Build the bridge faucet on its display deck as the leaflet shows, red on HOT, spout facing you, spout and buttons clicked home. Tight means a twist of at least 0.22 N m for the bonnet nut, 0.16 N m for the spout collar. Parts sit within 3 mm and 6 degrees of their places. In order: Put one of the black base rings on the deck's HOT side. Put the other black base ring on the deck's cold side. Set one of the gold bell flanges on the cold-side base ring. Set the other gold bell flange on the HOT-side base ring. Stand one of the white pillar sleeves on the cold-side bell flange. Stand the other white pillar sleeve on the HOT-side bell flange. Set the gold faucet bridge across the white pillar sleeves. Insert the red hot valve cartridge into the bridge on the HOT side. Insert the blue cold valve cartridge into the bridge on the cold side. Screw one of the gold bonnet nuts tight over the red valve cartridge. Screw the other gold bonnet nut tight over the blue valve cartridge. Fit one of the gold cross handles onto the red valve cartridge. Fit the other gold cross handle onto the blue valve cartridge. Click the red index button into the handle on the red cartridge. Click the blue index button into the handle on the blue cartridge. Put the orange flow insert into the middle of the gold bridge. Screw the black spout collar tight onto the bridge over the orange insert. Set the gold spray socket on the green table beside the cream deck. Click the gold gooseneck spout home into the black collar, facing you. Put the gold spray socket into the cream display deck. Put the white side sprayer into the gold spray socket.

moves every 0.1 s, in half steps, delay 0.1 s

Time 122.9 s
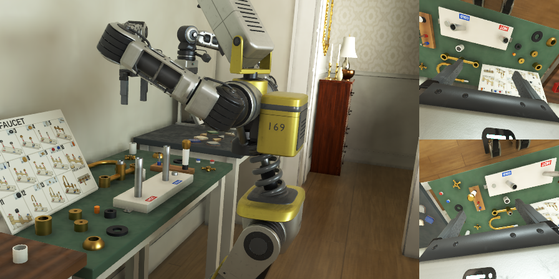C511 R478539653500600500466500406110e536497694 L441540599500600500466500406110e442495528

L493500505503502503500
L485502509508504506500
L476502514512508510500
L467502519517510514500
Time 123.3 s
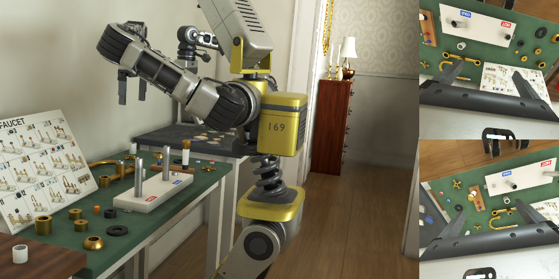C511 R478539653500600500466500406110e536497694 L438541601496600505463503407110e441496527

L459498526522514518500e498504483
L451494530524518522500e498504480
L441490532526520528500e496506479
L434484534529524534500e496510473
